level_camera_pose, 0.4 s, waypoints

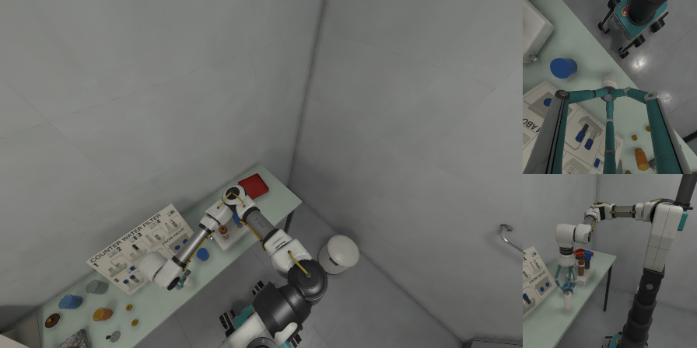R -376 1026 150, 0 100 0, -53 0 -85, 8, tips 0 -11 197, 5 4 196, -12 7 198. Base. Camera 1964, 0 80 60, 100 0 0
R406756287500600500447500415008t500500500i500500500m500500500 B500500500

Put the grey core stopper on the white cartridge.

R406762287500600500447500415043t499530487i467481481m537471476
